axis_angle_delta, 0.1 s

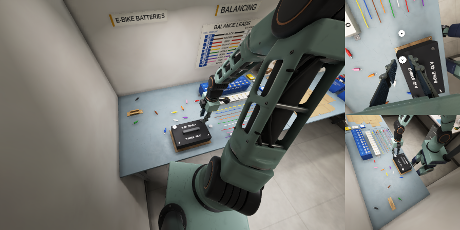R 411 -12 133, 1 0 -100, -95 -31 -1, 37. Base. Camera -9 142 753, 56 6 -83, 10 -99 0

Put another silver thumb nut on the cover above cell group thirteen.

position: 0.1 -0.6 1.0; rotation: 0.00 0.00 1.00 20.0; gripper: 3.8
base: 0.0 0.0 0.0
